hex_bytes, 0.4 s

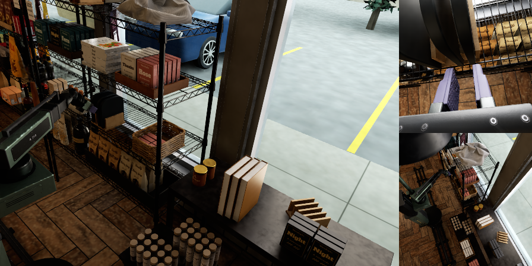R -559 846 1577, 44 71 55, 78 0 -63, 23. Base. Camera 1007, 5 51 86, 99 -10 0

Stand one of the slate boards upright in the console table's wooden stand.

8D28768CB800800800C09800800800
